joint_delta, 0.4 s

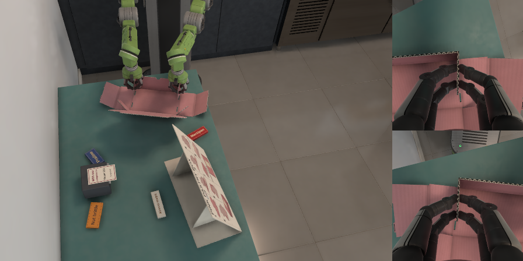R joints -12 7 63 33 60 -148 -25, 529 -104 62, -16 -3 -99, -12 99 -2, 0, tips 19 -4 145, 18 8 146, -18 5 145, -18 -8 146. L joints -10 5 64 34 60 -148 -27, 526 123 60, -16 3 -99, 12 99 1, 0, tips 18 7 146, 18 -6 146, -18 -5 145, -18 7 146. Torso joints 660. Base. Camera 1804 252 1428, -60 -1 -80, -8 100 4

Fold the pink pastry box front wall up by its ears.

R592367605535529612684500t499519489i500473484m500471481r500530481 L590375602529525610688500t500480488i500523487m500529481r500470482 B500500500
